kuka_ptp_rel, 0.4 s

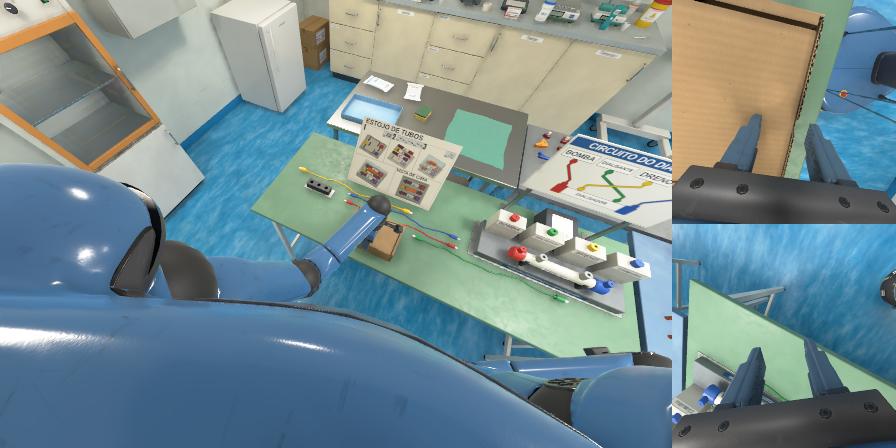R joints 67 4 114 -2 -100 -92, 243 -613 1017, 9 -30 -95, -40 86 -31, 46. L joints -26 18 77 1 -98 107, 481 12 902, -7 1 -100, -98 17 7, 51. Torso joints 806. Base. Camera 92 20 1714, 45 15 -88, 31 -95 0

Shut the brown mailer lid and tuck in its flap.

R: PTP_REL {A1 9.87, A2 9.06, A3 -9.62, A4 10.37, A5 -0.05, A6 -21.37}
L: PTP_REL {A1 0.01, A2 0.04, A3 -0.09, A4 0.00, A5 0.03, A6 -0.01}
